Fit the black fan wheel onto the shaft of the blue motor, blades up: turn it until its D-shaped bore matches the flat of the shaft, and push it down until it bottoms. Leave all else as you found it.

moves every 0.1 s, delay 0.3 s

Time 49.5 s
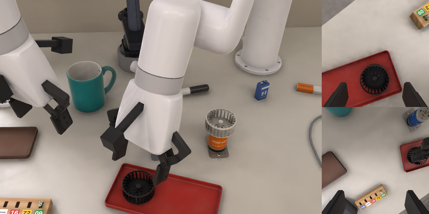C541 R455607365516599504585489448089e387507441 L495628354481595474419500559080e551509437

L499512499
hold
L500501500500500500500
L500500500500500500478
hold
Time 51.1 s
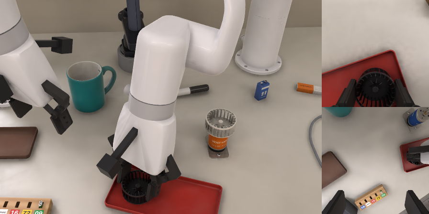C541 R455607365516599504585489448089e387507441 L494637353485596479419500559059e546514430

R510490489482494477500 L496460507515499523500
R510490489482494476500 L495470508518498530500
R510490489482494476500 L491469507519499533500
R510490488483494476500 L491470508519499534500
R511488489483494476500 L491471507519499534500
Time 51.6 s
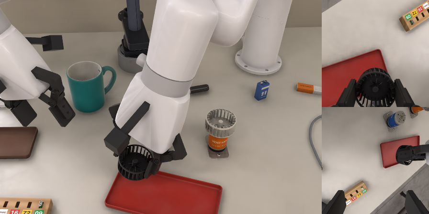C541 R459604360542590486580456460089e376513447 L493620355466593490421477556059e555508436

R510489489482495476500 L491470507519499534500
R510489489482495477500 L492470506519499533500
R509489489483495477500 L494470506519498533500
R509488489483495477500 L494470506519498534500
R509489490483495477500 L495470506519498534500
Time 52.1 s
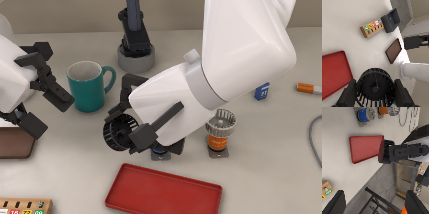C541 R463599355574560470558420486089e357526442 L489607359423563513446426539059e563507434

R509490491484495478500 L495471505518499532500
R505495494489497485500 L497480503512499522500
R503499499 L499491501506500511500
hold
L501500500
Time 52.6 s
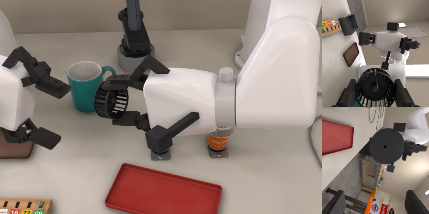C541 R468593350592520467526404514089e338559428 L486593362403513522489401512059e567511424

hold
hold
L509506511492500489500
L517512521484501478500
L523514528478501470500
L524517529478502468500
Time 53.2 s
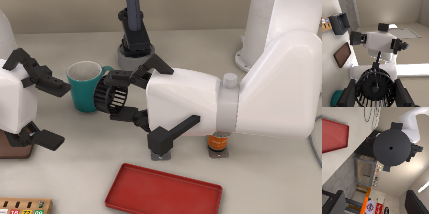C541 R468593350593517467523404516089e337566426 L486592362403507522495401509059e568513422

L525518528478501468500
L525519527478501468500
L525519527478501468500
L525519527478501467500
L524520526478501467500
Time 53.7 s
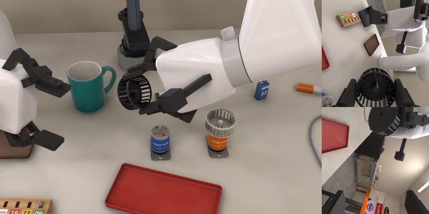C541 R468593350593517467523404516089e337566427 L496598373415551515457418538059e568503447

L523522524478501468500
L522525522477501468500
L520525518478501470500
L512518512485501480500
hold
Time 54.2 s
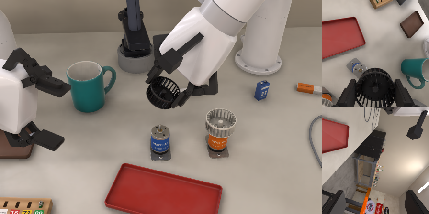C541 R468593350593517467523404516089e337566427 L507608385451587491428466560059e570503474

L501502501498500498500
hold
hold
L495500499501485499500
L489501498502470499500
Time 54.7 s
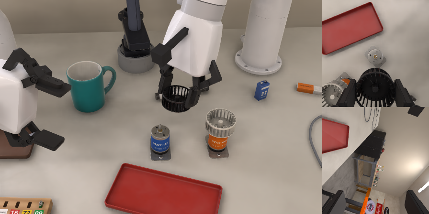C541 R468593350593517467523404516089e337566427 L513615390477593472424500564059e568505483

L484501497502461499500
L486502497502459499500
L485501497502459499500
L485500497502459500500
L485501498502460500500
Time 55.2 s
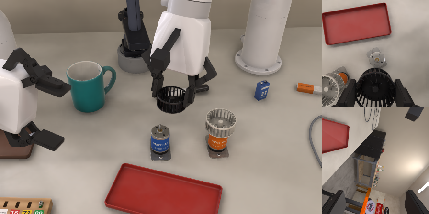C541 R468593350593517467523404516089e337566426 L510615390487594469408500539059e561507486

L485501498502460501500
L484501498503460501500
L485501498503460501500e463520499
L484500498502459501500
L485501499502462501500
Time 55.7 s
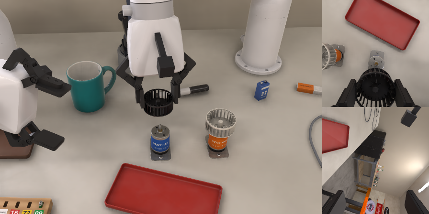C541 R468593350593517467523404516089e337566426 L503616388508595470404500473059e543514490

L490500499501474501500
hold
L499500500500498501500
hold
hold
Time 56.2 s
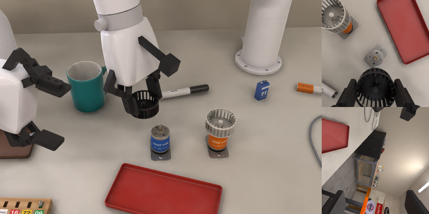C541 R468593350593517467523404516089e337566426 L496616388522596483436501423059e528523488

L509500493500498500500
L517501486500496500500
L524504480500495500500
L521507482500495501500
L514509489500496500500
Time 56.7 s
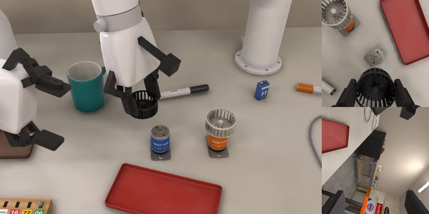C541 R468593350593517467523404516089e337566427 L496616387521596484438500421059e528523487

L506508495500497500500
L500507499500498500500
L501505499499496500500
L501503500500491500500
L500501501500485500500
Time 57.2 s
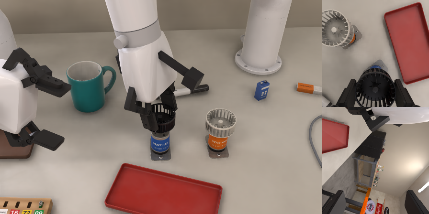C541 R468593350593517467523404516089e337566427 L504619381522596486444501417059e525523482

L500501500500481500500
L500501500500480500500
L500501500500480500500
L500501500500482500500
L500502501500488500500
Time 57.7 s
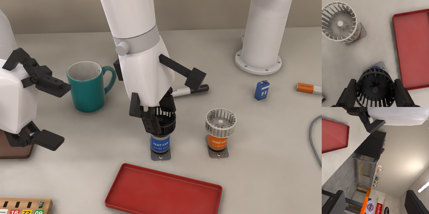C541 R468593350593517467523404516089e337566426 L504621380524596490460500409059e522525481

L500503501
L500503501500499500500
hold
hold
L501505501
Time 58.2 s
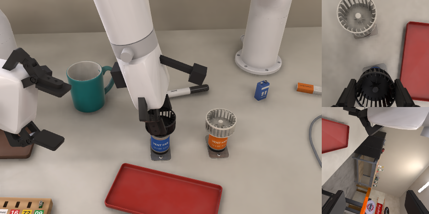C541 R468593350593517467523404516089e337566427 L504621380526596495482500402059e519528480

L501508502
L502510503
L502511503
L503512504
L503514504
L504514504
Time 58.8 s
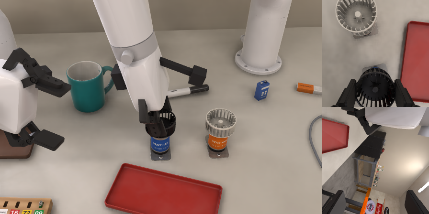C541 R468593350593517467523404516089e337566427 L504622380526596495483500402059e518528480

L504512505
L504512505
hold
hold
hold
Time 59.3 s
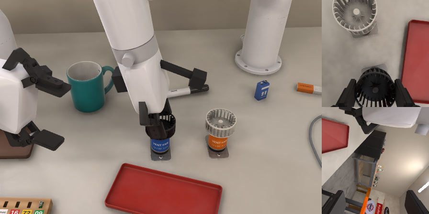C541 R468593350593517467523404516089e337566427 L504624380525597495482499402059e518529480

L502505503
L501501501
L500499500
hold
L500498500
hold
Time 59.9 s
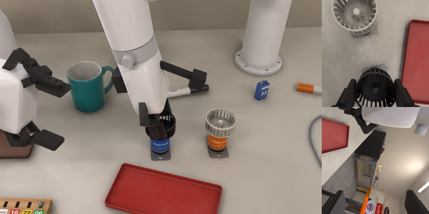C541 R468593350593517467523404516089e337566427 L504624380526596495482500402059e518529480

hold
L500500500
hold
hold
hold
L500500500500500500510
L500500500500500500509
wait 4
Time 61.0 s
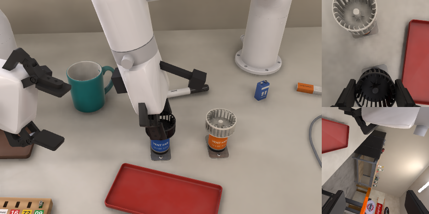C541 R468593350593517467523404516089e337566427 L504624380526596496482500402063e518529479

L499493500500500500521
L497474500
L494454500
L494441500
L495447501
L497466501
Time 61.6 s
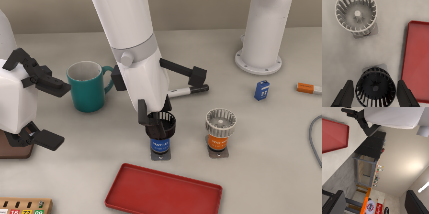C541 R468593350593517467523404516089e337566427 L504621381526596496482500402069e519528480

hold
hold
L500500499
hold
hold
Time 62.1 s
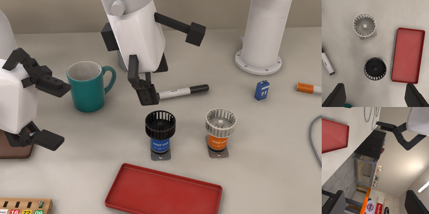C541 R468593350593517467523404516089e337566427 L502602381526597495482500402089e524524482

hold
hold
hold
hold
hold
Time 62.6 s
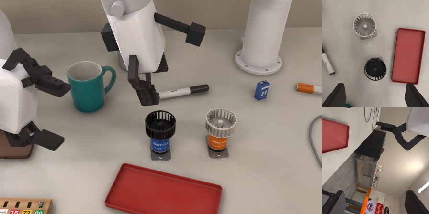C541 R468593350593517467523404516089e337566427 L502602381526596496482500402089e523524482

hold
hold
hold
hold
hold
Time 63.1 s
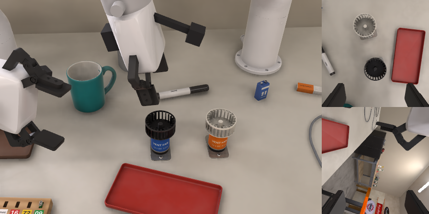C541 R468593350593517467523404516089e337566427 L502602381526596496482500402089e523524482

done
